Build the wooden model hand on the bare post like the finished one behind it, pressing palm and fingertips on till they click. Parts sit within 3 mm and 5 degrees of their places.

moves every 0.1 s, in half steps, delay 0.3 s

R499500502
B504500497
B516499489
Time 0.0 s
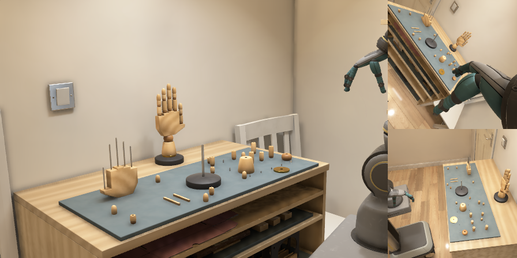C512 R618537564500600500418500558081t513490603i518589604m503590605e617506478

B531497478
B545495468
B554494461
B559494457
B558494458
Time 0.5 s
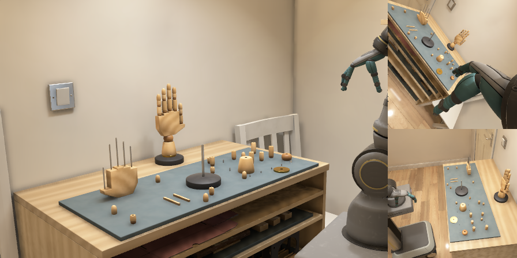C512 R615537569500600500421500561081t513490603i518589604m503590605e613506482

B552494463
B541495470
B527497480
B512499491
hold
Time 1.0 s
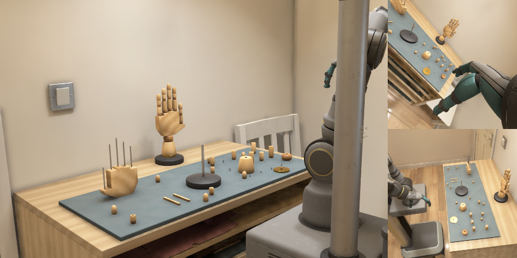C512 R608538588500600500430500572081t513490603i518589604m503590605e594506502

hold
hold
R497500503
hold
hold
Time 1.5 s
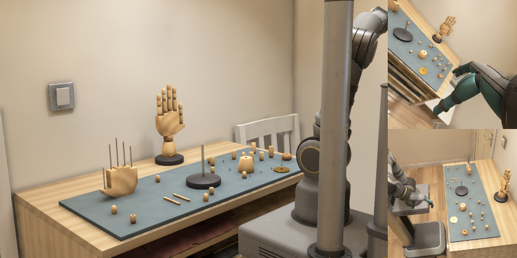C512 R608537591500600500432500573081t513490603i518589604m503590605e590506508

hold
Ri499500500m500494500
Ri497500500m500472495
Ri496500500m501453477
Ri496500500m502456463
Rm503475466
hold
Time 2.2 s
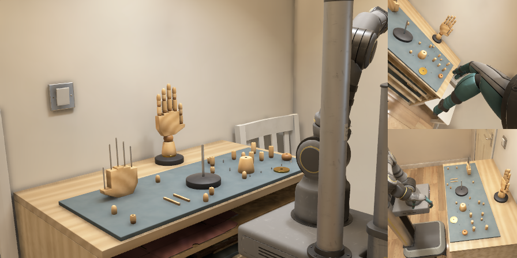C512 R608537591500600500432500573078t513490603i516589604m503572604e590506508

Rm500498493
Rm500499495
R495500503t500502501i500497501
R475500513497504503500t500508501i500492499
R449506521495506509500t500510498
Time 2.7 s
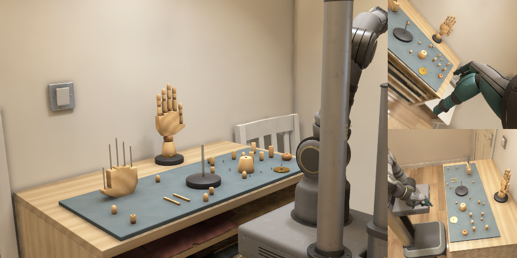C512 R608537591500600500432500573060t513489603i513588604m505537566e590506508

R427530530491510514500t500510496i500495497
R419558534488514517500t501508500i500496501
R424586531487516519500t501512505i501484502m500500498
R434602528487514519500t501495501i500499497m499500500
R441610525489514520500t500494496
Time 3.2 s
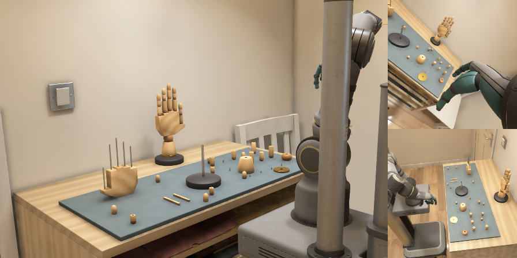C512 R598541595494600496435499576045t512500602i513579603m505536563e589506508

R446612524490514518500m500500501
R446614524490514518500t500500494
R446614524488514517500t500511500i500490499m501500499
R446614524488514517500t500499499i500501500m500501500
R447612525490514518500t498499498
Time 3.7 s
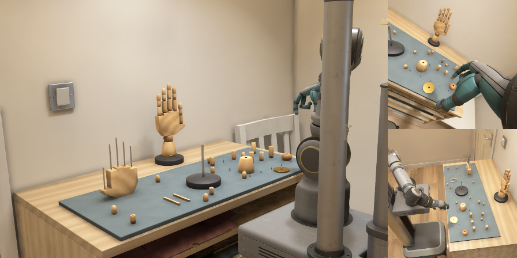C512 R583564600478597488445498583044t513500603i513577601m505536562e584505513

R450612523490514518500m500500501
R453610522490514516500t500498498i500502500
R465594516492512512500t501499499
R478572508495508509500
R492542504498504506500
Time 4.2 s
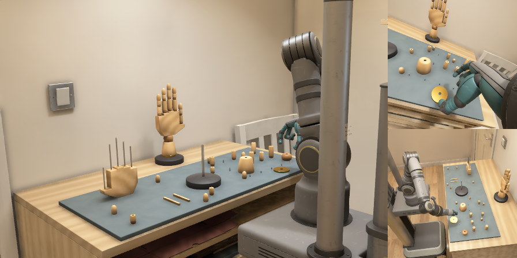C512 R571590605464592482454499589043t511502600i513577601m505537563e566509533

hold
hold
hold
hold
hold
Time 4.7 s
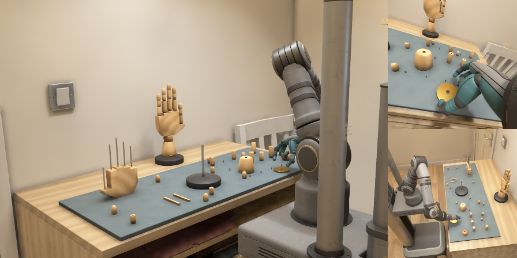C512 R567603607458589481459500591043t513501600i513577601m505537563e562515544

R497498501
hold
hold
R499498502
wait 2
R500500500
R502508501
R503522499
R503534499
R503538499
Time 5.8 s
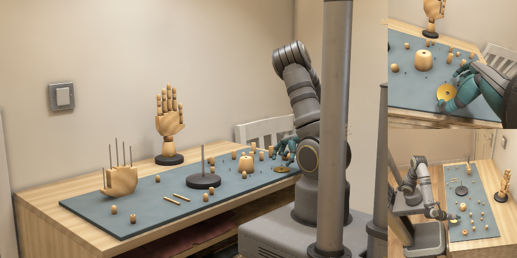C512 R567602607458589481459500591043t513501600i513577601m505537563e562515544

R502532501t500505495i500495494
R500522500t500505494e490514518
R499512502t500505494i500496494e492510510
Rt499504495i500496495
R499502502t499505496i500495496
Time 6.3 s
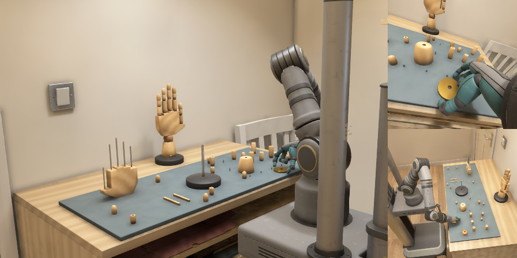C512 R567609607458589481458500591042t513502599i513576600m505537563e561518548

Rt499507498i500495498
Ri500496500
Rt499502500i500498500m500500499
Rt500503500i501496499m500500498
Rt500504499i501494498m500500497
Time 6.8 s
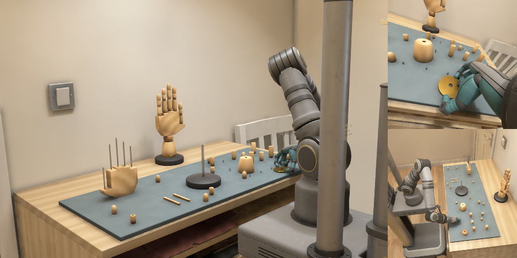C512 R567610607458589481458500591030t513510591i513568591m505537563e560519549

Rt500505499
Ri500495499m500500498
Rt500505499i500494499m500500498
R499498502t500506499i500493499m500500498
hold
Rt500507498i501492498m500500498
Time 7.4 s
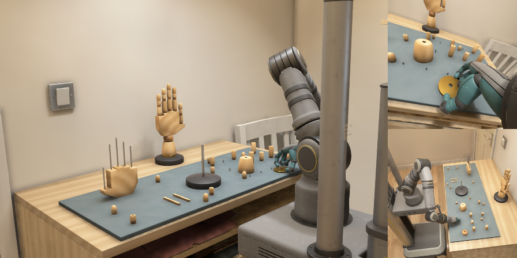C512 R567610607458589481459499591028t513511591i513567591m505537560e560519549

R500498500
Rt500508498i501490498m500500498
R500496500
Rt500509498i502488497m500501498
hold
R500498500t500511497i502487496m500501498
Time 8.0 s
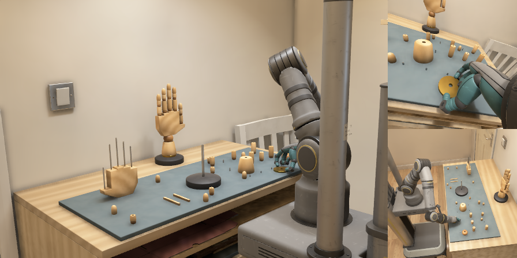C512 R567610607458589481459500591028t514512591i513568592m505537556e560519549

R500496500
R500494500
R500492500
R499490502
R499490502
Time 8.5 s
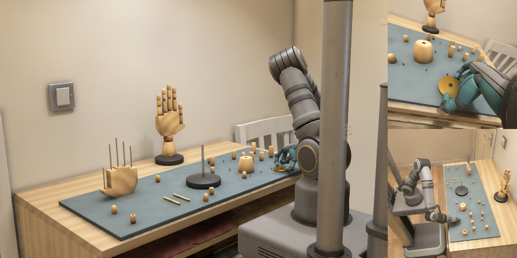C512 R567609607458589481459500591028t514512592i513568592m505538554e560519549

hold
R500496500
hold
hold
hold
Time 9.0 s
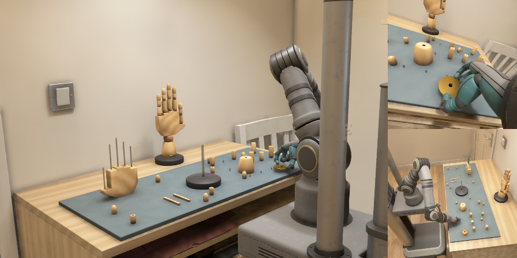C512 R567607607458589481459500591028t514512592i513568592m505538554e561518548

R494476498
R485452495500496500500
R463432485500492500500
R439426475498486499500
R418430466498484499500
R408436461500484500500
R404442459500484500500
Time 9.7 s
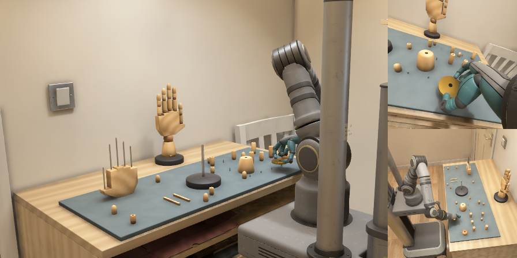C512 R565601606458589480457500590028t514512592i513568592m505538554e561514541

R402442459499484502500
R404442459499484502500
R404442459499484502500
R404442459500484500500
R401444461500484500500
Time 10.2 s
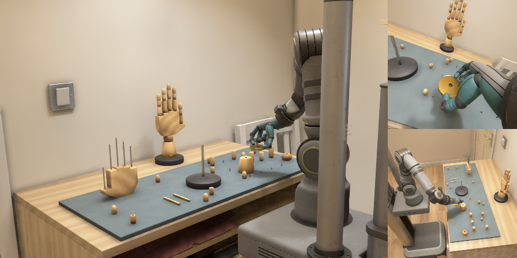C512 R544586597462589475446500584028t514512592i513568592m505538554e572505521

R400452460500484500500
R396464457499482502500
R394482456499482502500
R398498457499484502500
R422518468500488500500
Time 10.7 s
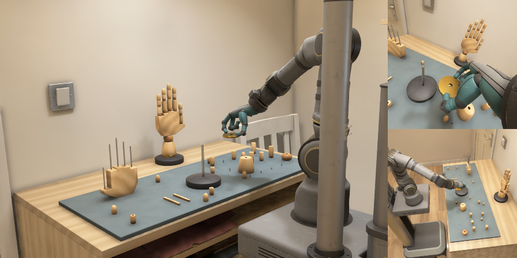C512 R522574587465589471436500577028t514512592i513568592m505538554e582505514

R452528480
R480524491
hold
R499502502
hold
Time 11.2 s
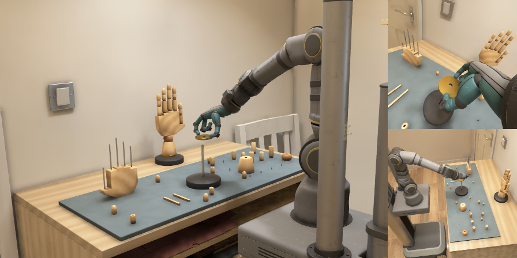C512 R502574578469589467427500569028t514512592i513568592m505538554e576505516

hold
R503508503501500504500
R505516504502500507500
R505526504
R501532503
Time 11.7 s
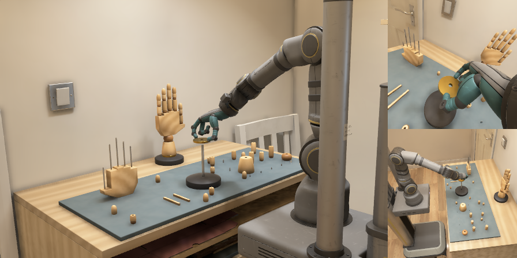C512 R501576578468589467428500569028t514512592i513568592m505538554e575505516

R501554503
R499574502
R501590503
R499592502t499508498i501490497m500500499
R502580501t500503499i501496499e430518525
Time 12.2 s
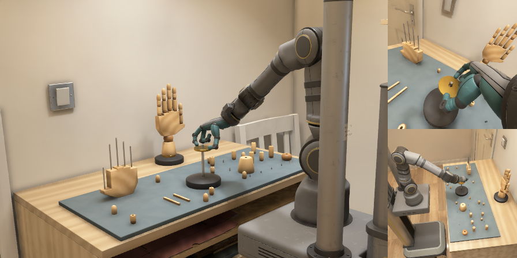C512 R502584578466588468427497569028t514512592i513568592m505538554e572505518

R500562500t500499500i500501500m500500501
R500536500502500501500t499499500i500502500m500500501
Rt500498500i500503500
Rt500493504i500506505m500499503
R500494500t500490508i500509509m500499505
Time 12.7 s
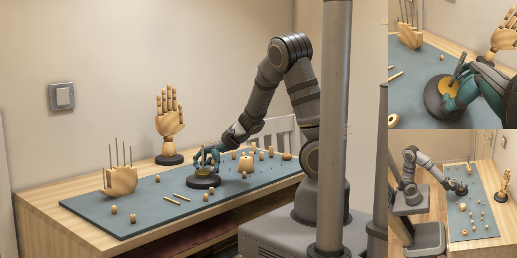C512 R502602578466588468427497569029t513511591i513568592m505538554e557508524

R499474502m500499506
R501450503i500503504m500500505
R501420503
R502398501m500500502
R500386500
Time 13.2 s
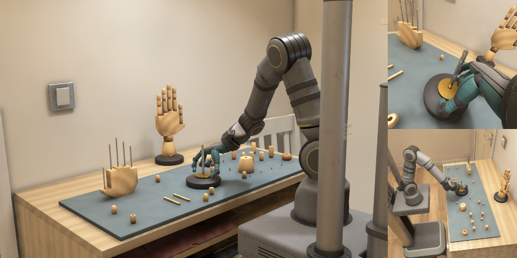C512 R502600578465588468428497569043t513502599i513578600m505537559e556508524

R501388503
R499408502
R501432503
R500462500
hold
